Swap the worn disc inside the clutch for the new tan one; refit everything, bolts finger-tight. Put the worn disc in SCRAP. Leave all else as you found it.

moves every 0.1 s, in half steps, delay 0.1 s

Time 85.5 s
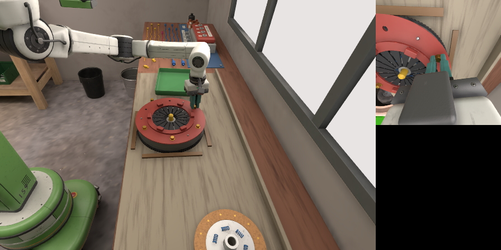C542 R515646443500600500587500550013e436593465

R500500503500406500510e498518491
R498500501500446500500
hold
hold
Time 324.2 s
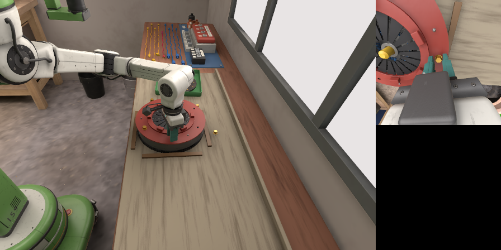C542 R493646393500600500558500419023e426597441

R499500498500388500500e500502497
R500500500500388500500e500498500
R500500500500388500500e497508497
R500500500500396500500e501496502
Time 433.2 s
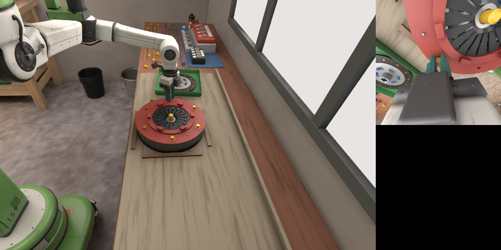C542 R486646456500600500440500420013e405569455

R500500500500602500500
R500500500500602500500
R500500500500602500500e500496500
R498500501500602500500
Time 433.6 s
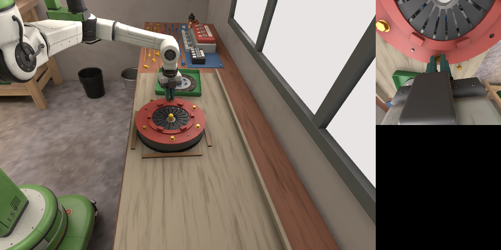C542 R486646456500600500400500490013e406568455

R498500501500602500500e501488502
R498500501500602500500
R498500501500588500500
R498500501500562500500
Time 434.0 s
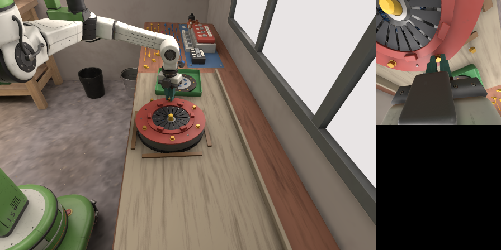C542 R486646456500600500414500551013e406567455

R498500501500542500500
R498500501500534500500
R498500501500526500500
hold
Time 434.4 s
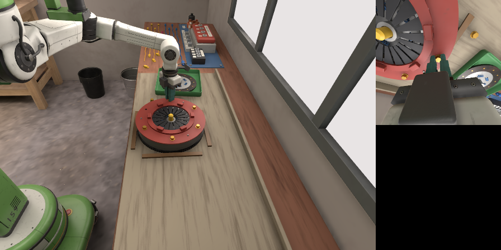C542 R486646456500600500433500575013e406567455

hold
hold
R497500500500502500511
Re498492501
hold
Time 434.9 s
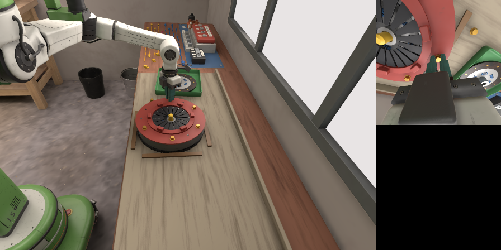C542 R486646456500600500436501577013e406567455

hold
hold
hold
R500496500500488500500
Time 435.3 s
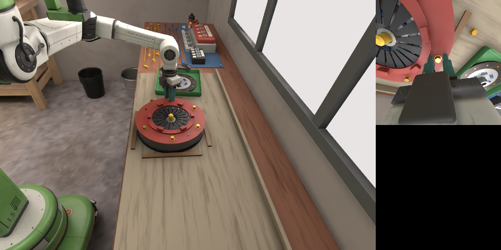C542 R486647456500600500436500577024e406566455

R500490500500466500500
R500486500500440500500
R500484500500414500500e498490501
R496486501500396500500
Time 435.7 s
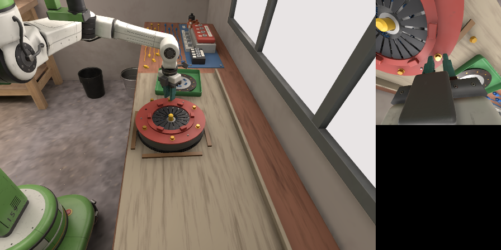C542 R486644456500600500407500537024e405566455

R491484505501390502500
R484486509500390500500e486494502
R481486511500392500500
R473490518500390500500
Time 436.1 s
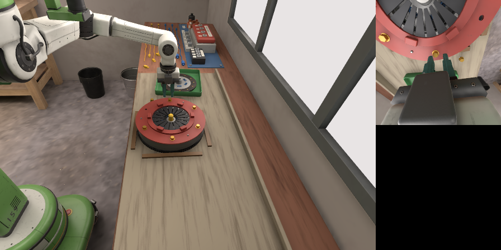C542 R482641458500600500408500460024e402564455

R466496521500390500500e464500501
R458500525500390500500e459498501
R454500526500390500500e457502499
R454500526500390500500e456504498
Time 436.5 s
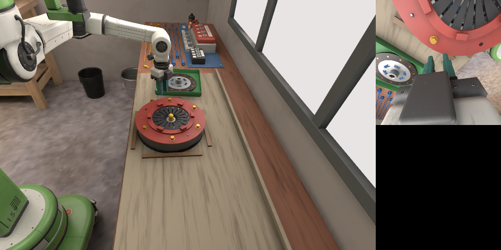C542 R474641463500600500464500407024e394565456

R452500527500390500500e458504496
R457504526500390500500e462508495
R464510522500392500500e471510496
R472518516498392501500e478516495
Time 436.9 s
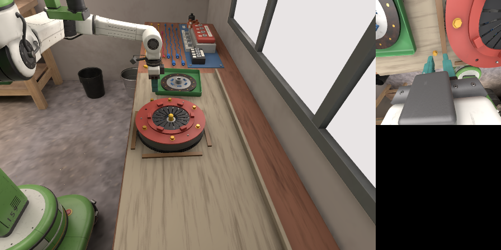C542 R466642468500600500532500405024e386566455

R478522514498390501500e482522494
R484526509500390500500e488524495
R493532504500390500500e493526495
R496532501500390500500e499526496
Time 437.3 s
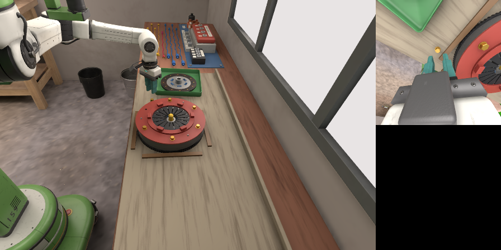C542 R463648470500600500590500456024e384571454

R498532501500390500500e500528494
R498530501500402500500e499530493
R500524500500424500500e500522494
R500516500500452500500
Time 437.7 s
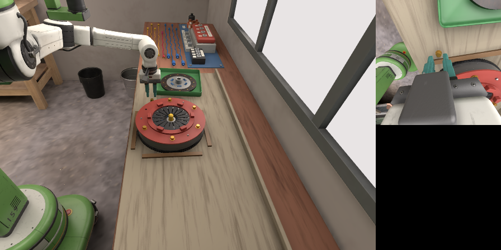C542 R462654470500600500597500523024e384577452

R502514499500478500500
R500510500
hold
hold
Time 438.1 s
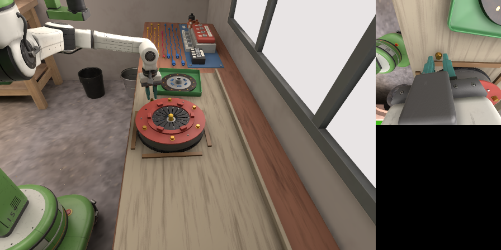C542 R462656470500600499595500532024e384578452

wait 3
R502506499
R502514499
R500516500
R500514500
